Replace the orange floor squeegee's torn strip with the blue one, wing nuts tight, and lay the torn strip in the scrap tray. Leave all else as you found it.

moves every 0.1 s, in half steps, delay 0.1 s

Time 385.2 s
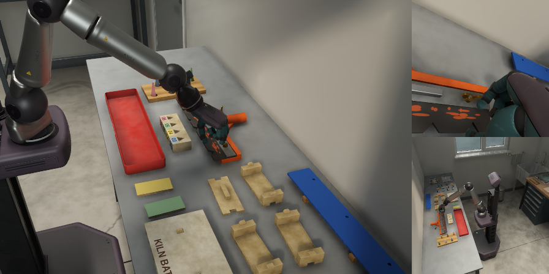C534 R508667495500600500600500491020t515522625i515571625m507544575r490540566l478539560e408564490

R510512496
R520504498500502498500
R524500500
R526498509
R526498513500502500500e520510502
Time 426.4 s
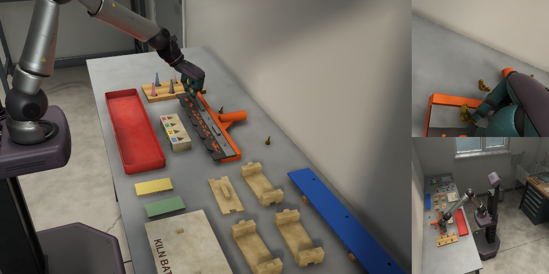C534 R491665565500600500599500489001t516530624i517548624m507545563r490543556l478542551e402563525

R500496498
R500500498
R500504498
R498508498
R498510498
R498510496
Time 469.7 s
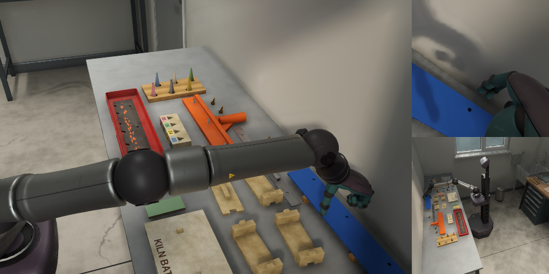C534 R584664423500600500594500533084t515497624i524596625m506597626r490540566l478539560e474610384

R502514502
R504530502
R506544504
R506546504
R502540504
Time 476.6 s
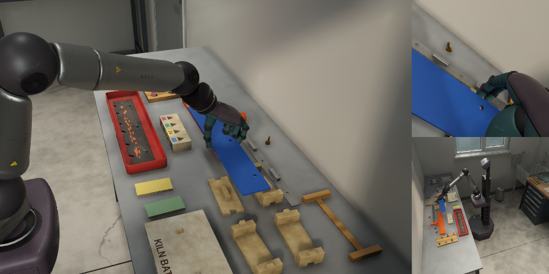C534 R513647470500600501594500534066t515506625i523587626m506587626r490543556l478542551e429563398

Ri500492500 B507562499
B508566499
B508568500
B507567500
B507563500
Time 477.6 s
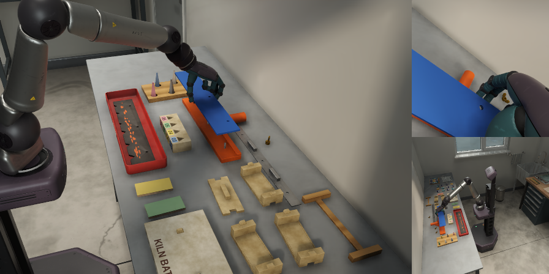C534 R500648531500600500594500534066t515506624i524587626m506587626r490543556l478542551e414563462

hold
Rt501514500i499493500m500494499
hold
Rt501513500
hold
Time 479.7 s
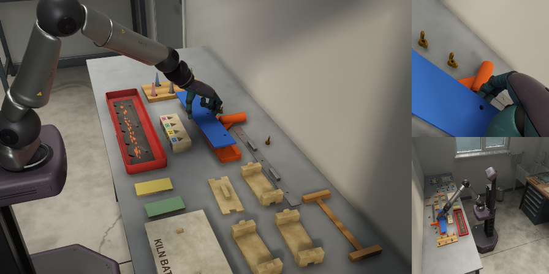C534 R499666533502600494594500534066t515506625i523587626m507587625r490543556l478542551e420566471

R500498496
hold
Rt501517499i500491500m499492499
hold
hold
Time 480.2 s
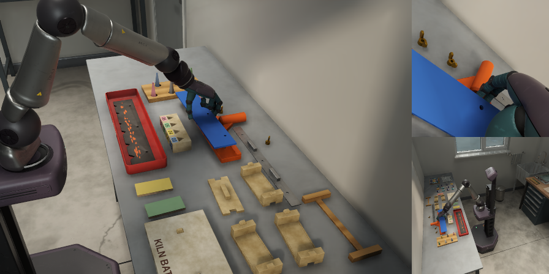C534 R499666533502600494594500534066t515506625i523587626m506587625r490543556l478542551e420566471

R498502498498502500500
R498504500
R498506500
R498504500500502498500
R498504498
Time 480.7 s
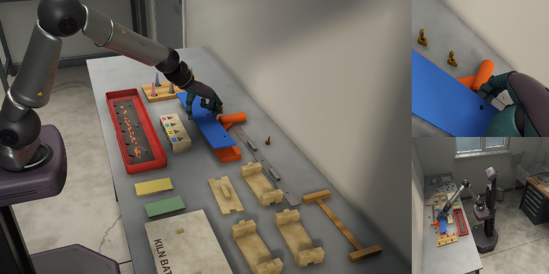C534 R499667533502600493594500533066t515506625i524587626m506587625r490543556l478542551e420566472

R498506498
R498508498
R498510498e510506498
R498510498
R498508498
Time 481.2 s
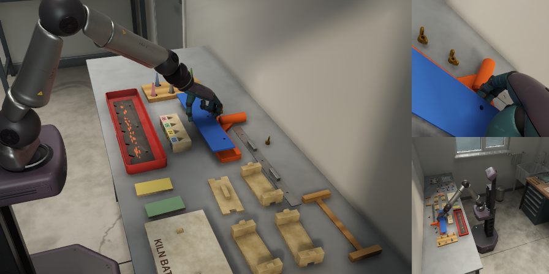C534 R499669533503600493594499533066t515506625i524587626m506587625r490543556l478542551e421566473

Rt500517499m500492499
hold
hold
hold
R500500498502500502500
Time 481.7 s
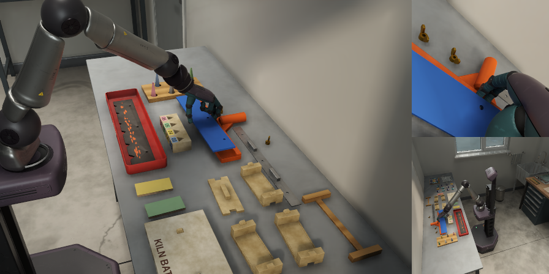C534 R499670533503600493594499533066t515506625i524587626m506587625r490543556l478542551e422567473

R500500498504500502500
R500502498506500502500
R498502498506500500500
R498506496508500492500
R496508496508500482500
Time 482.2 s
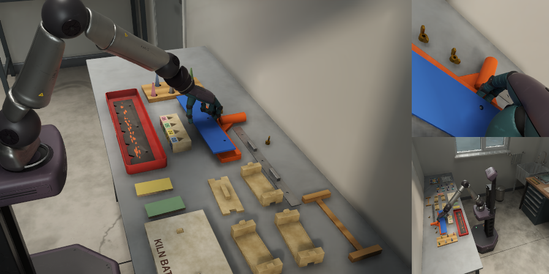C534 R499670533502600496595500533066t515506625i524587626m506587625r490543556l478542551e422567472

R494508496510500476500
R492508496508500476500e469486545
R492506498508500480500e483492528
Re494498512
hold
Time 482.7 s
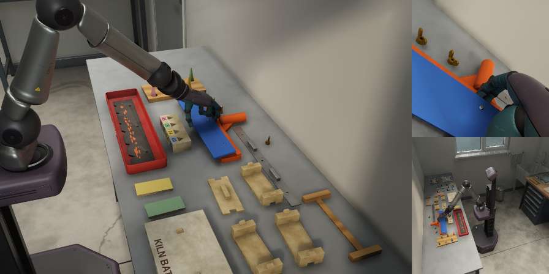C534 R499672532515599501594486532066t515506625i524587626m506587625r490543556l478542551e417564479

hold
R498498498
hold
hold
hold
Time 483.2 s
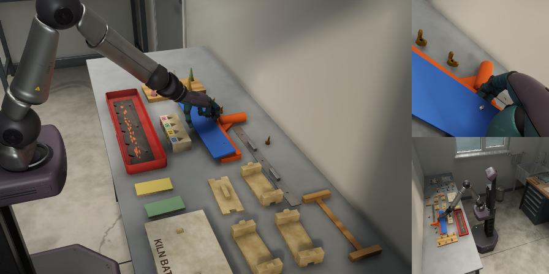C534 R499673533518598503593483532066t515506625i524587626m506587625r490543556l478542551e417564479

R498500498t500508500i499496500m500496500
Rt500499500i500499500m500499500
Rt500498500i500502500m500502500
Rt500496500i500504500m500504500
hold
R498498498t500498500m500503500r500499502l500499501
R498494498i500501500r500499504l500499503
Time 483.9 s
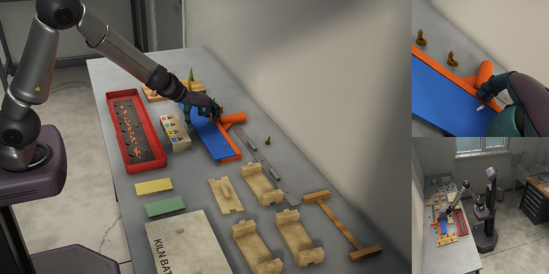C534 R499673533518598503593483532074t514502625i524591626m506591626r490543556l478542551e417564479

R498484498i500501500
R500472498500502502500r500499506l501498506
R502466498500508508500l501500503
R504462500498512514500t501500500r500500503l500500503
R504458500498518520500r500500502l500500502
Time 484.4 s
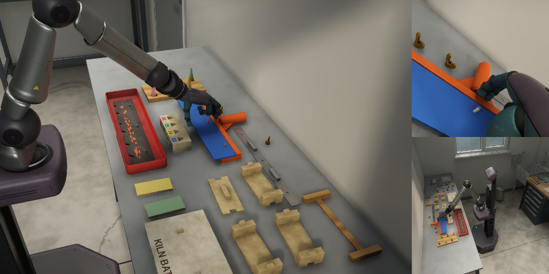C534 R499670532516599502594484531075t514501624i524592626m506592626r490541563l478539557e415563479

R502454500497522526500r500500502l501499503
R498456500499522528500l501499502
hold
R496484500500508512500r500499501
R496492500
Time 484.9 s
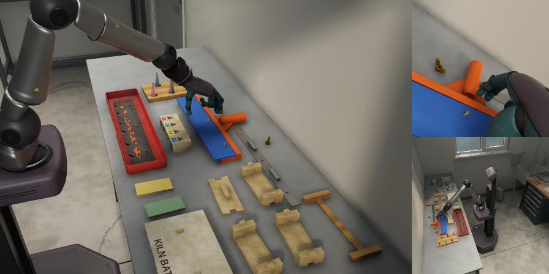C534 R499662532501600500598499518075t515501624i524592626m506592626r490541565l479539559e416563475

hold
hold
hold
Ri500501500
Rt500497500i498504500m499490499
Rt500492500i495509500m498468485
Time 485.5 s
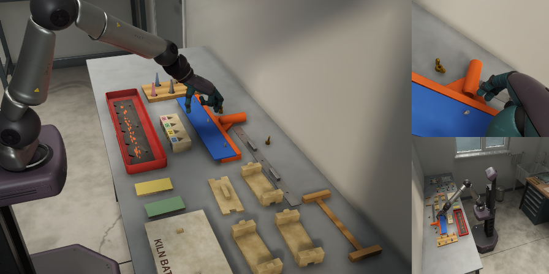C534 R499661533500600499599500517076t515501624i523593626m506590625r490540566l479539559e416563475

Rt500489499i494510499m499454461
Rt500490499i494509498m501465455
Ri496505498m501484468
Rt500497499m501496487
Rm500499494
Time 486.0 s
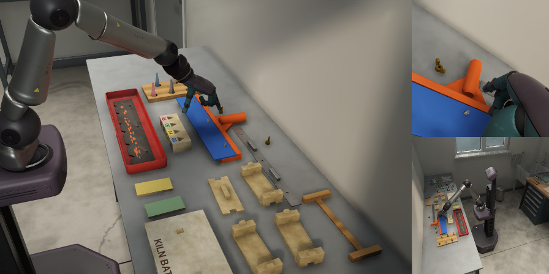C534 R499661533500600499599500517071t515488623i516605624m506544579r490540566l479539559e416563475

hold
Rm500500497
R508500492500508500500t500517501i500488501
R524500480500522500500
R539500471500538500500t500515501i500487501
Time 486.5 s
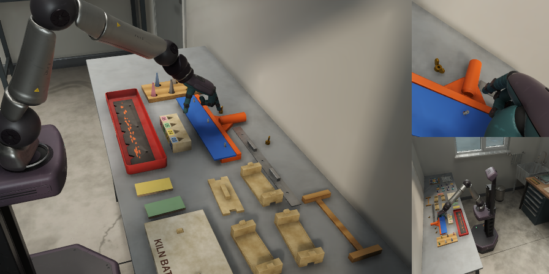C534 R500661532500600499599500514053t515500624i515594626m506543575r490540566l479539559e416564475

R549498463500546500500i500490500
R553498461500550500500t500505500i500495500
R553498459500552500500i500497500
R553498459500552500500t500504500i500499500
R553500459500552500500t500510500i500491500m500500498r500500498l500501499
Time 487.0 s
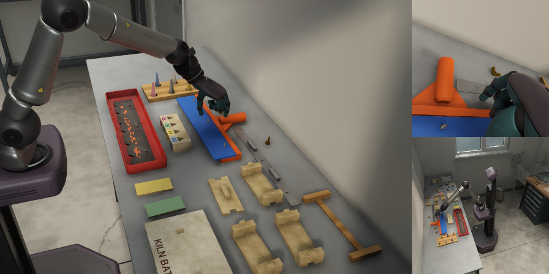C534 R510661525499600500598501481041t515508624i515586626m506543575r490540566l479539559e421567480

R555498459500552498500t500503500i500498500m500500499r500501500l500501500
R555500459500552498500t500508500i500492500m500500498r500500498l500500499
R553498459500552500500t500495500i500503500m500500501r500500501l500500501
R553498461500552500500
R553498459500552500500
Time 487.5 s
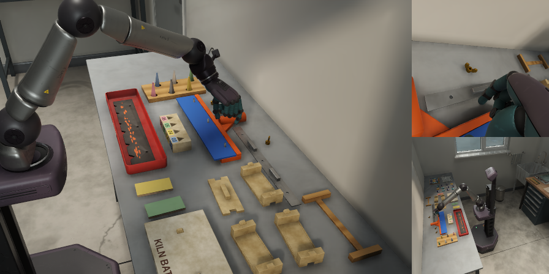C534 R521661517499600500586501448036t515512624i515582626m506543574r490540566l478539559e428572485

R553500461500552500500t500498500
R555500459500552500500
R555500459500552500500
R553502459500552500500
R551508463500550498500e560570519
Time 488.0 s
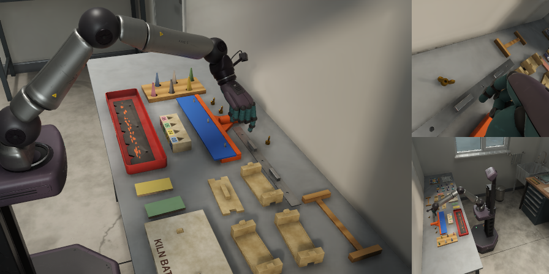C534 R532662510499600500563501422039t515509624i515584626m506543574r490540566l478539560e438582490

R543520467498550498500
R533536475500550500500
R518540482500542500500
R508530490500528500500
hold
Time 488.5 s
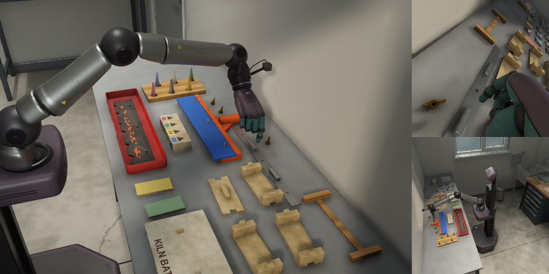C534 R538667505499600500537500407039t515509624i515584626m506543574r490540566l478539560e447595494

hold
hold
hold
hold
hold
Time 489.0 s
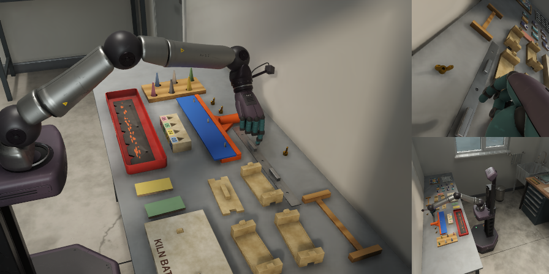C534 R538668505500600500534500406039t515509624i515584626m506543574r490540566l478539560e447596494

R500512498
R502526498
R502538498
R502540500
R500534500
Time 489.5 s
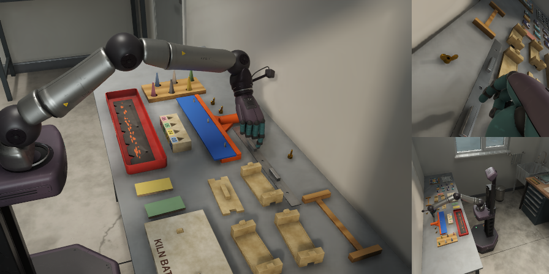C534 R539673505500600500534500406039t515509624i515584626m506543574r490540566l478539560e449598495

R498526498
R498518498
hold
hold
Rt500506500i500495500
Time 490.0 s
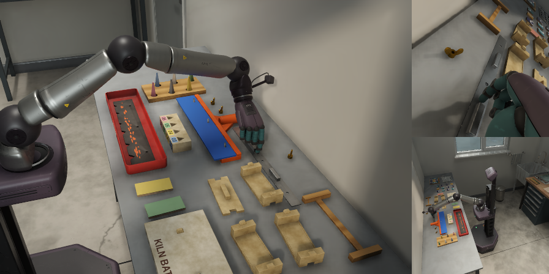C534 R539676505500600500534500406039t515509624i515584626m506543574r490540566l478539560e449599495

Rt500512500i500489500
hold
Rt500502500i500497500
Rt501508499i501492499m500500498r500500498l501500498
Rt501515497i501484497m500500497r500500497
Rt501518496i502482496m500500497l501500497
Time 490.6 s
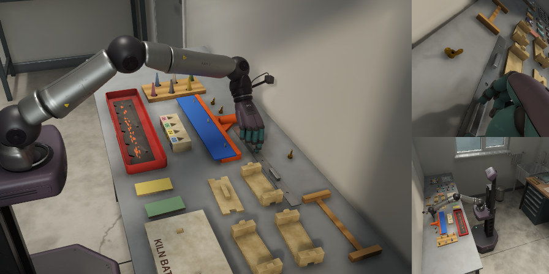C534 R539676505500600500534500406028t515517624i515578626m506544573r490540564l479539558e449599495

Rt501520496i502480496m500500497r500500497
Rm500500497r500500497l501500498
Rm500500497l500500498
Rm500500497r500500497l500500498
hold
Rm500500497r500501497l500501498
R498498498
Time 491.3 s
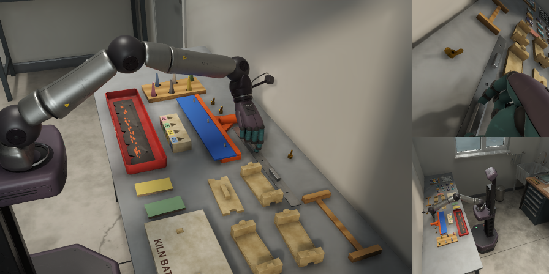C534 R539676505500600500534500406027t515518624i515577625m506544567r490540559l479540554e449599495

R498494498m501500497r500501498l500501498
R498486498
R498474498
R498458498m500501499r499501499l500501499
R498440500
